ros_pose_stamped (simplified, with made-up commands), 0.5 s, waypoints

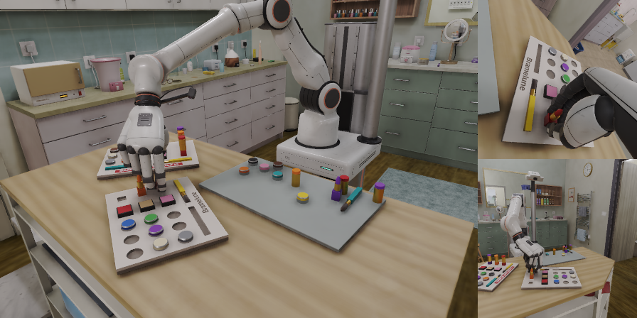R 710 -119 41, 0 -6 -100, 72 70 -4, 8, tips 21 51 176, 34 85 179, 9 76 175, -14 61 80, -32 60 72. Base. Camera 1120 525 421, -69 -60 -40, -65 76 -3
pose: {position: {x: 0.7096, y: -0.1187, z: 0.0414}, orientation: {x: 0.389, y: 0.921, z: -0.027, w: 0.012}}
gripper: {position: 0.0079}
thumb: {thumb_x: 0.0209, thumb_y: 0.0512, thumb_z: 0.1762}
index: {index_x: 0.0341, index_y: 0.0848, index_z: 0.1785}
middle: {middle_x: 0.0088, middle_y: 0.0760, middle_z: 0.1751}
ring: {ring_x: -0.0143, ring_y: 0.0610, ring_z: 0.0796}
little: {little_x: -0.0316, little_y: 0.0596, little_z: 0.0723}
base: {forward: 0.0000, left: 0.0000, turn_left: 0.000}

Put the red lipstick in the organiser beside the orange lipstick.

pose: {position: {x: 0.7107, y: -0.1204, z: 0.0379}, orientation: {x: 0.389, y: 0.921, z: -0.011, w: -0.008}}
gripper: {position: 0.0000}
thumb: {thumb_x: 0.0247, thumb_y: 0.0614, thumb_z: 0.1732}
index: {index_x: 0.0322, index_y: 0.0739, index_z: 0.1746}
middle: {middle_x: 0.0088, middle_y: 0.0766, middle_z: 0.1750}
ring: {ring_x: -0.0143, ring_y: 0.0618, ring_z: 0.0788}
little: {little_x: -0.0305, little_y: 0.0587, little_z: 0.0730}
